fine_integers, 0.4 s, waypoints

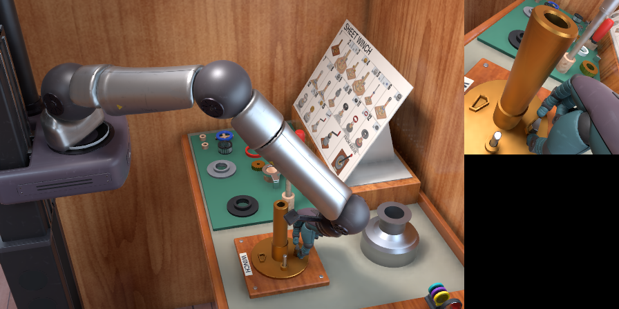R 501 -152 42, -22 6 -97, 3 100 5, 15, tips 15 26 124, 16 68 125, 6 44 70, -10 40 63, -22 40 57. Base. Camera 206 -1041 954, 14 81 -57, 98 -19 -3
50146,-15166,4220,-387,-29203,-823,1467,1486,2606,12417,1560,6753,12493,610,4392,6980,-1014,4024,6252,-2165,3952,5664,0,0,0

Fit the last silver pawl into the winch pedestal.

52289,-13248,6978,-2886,-28996,-826,1080,1485,2973,12400,1443,6593,12495,658,4404,7408,-1015,4027,6605,-2060,3892,5870,-20,-16,1
